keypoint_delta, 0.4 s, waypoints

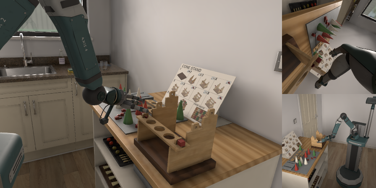R 17 298 769, 92 34 18, -21 7 97, 96, tips 16 -12 123, 21 106 124, 4 106 125. Base. Camera 473, 1 31 95, 100 -4 0

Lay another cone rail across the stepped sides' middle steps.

R499501502500499500501499500t500500500i500500500m500500500 B567500502
